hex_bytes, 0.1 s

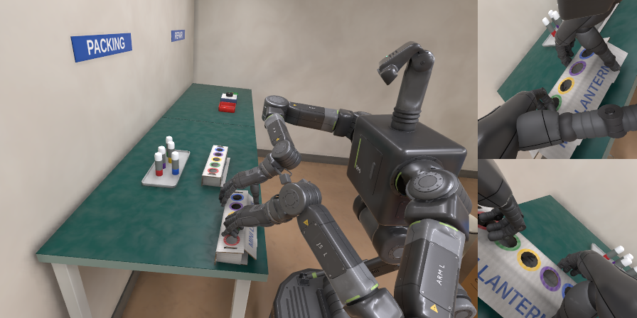R 55 515 666, -11 99 -1, -99 -11 -6, 96, tips 15 -11 123, 21 101 125, 4 104 125, -12 104 121, -28 103 103. L 82 509 513, -1 100 1, 85 1 -52, 77, tips 116 9 52, 23 -81 105, 4 -85 111, -13 -79 106, -32 -103 103. Base. Camera 1366, 5 46 88, 99 -10 0

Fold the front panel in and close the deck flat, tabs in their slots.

7FC80C81C82C7F980E2458017C97F880082C8058007D18008007D48018017EF80980080080080080080034E800800800800800800800800800800800800800800800800800800
